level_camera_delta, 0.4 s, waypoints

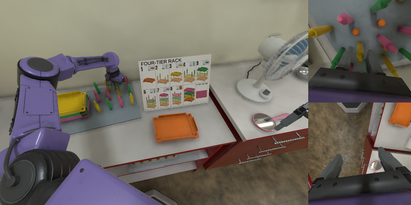R 366 319 132, 0 100 0, -49 0 87, 94. L -224 607 594, 0 100 -1, -97 0 26, 38. Base. Head 27 51. Camera 691, 0 78 63, 100 0 0

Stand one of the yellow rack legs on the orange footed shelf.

R500500499 L500518499501500500500 B500500500
